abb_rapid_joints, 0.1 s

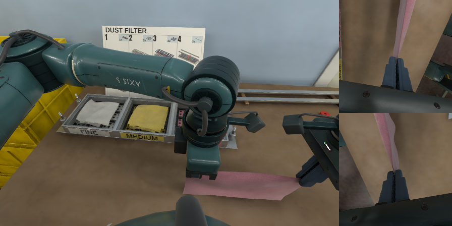R joints 92 73 -82 140 -82 96 -23, 292 -251 140, 0 0 -100, 100 0 0, 3. L joints 94 10 -86 117 -84 92 16, 289 -28 139, -1 0 -100, -100 0 1, 2. Torso joints 272. Base. Head 6 43. Camera 112 8 465, 73 7 -68, 10 -100 0
T_ROB_R: MoveAbsJ [92.1,72.9,-81.8,140.0,-81.7,96.0,-22.5], vmax, fine, tool0;
T_ROB_R: g_MoveTo 2.8;
T_ROB_L: MoveAbsJ [94.1,10.3,-85.7,116.5,-83.6,92.4,16.5], vmax, fine, tool0;
T_ROB_L: g_MoveTo 2.4;
Set_torso [272.0];
Set_base [0.0,0.0,0.0];
Set_head [5.6,43.0];

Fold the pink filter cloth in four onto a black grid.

T_ROB_R: MoveAbsJ [96.4,68.5,-85.4,140.3,-80.3,94.8,-17.9], vmax, fine, tool0;
T_ROB_R: g_MoveTo 5.4;
T_ROB_L: MoveAbsJ [94.4,13.8,-85.0,119.6,-82.7,93.0,16.1], vmax, fine, tool0;
T_ROB_L: g_MoveTo 2.7;
Set_torso [268.7];
Set_base [0.0,0.3,0.0];
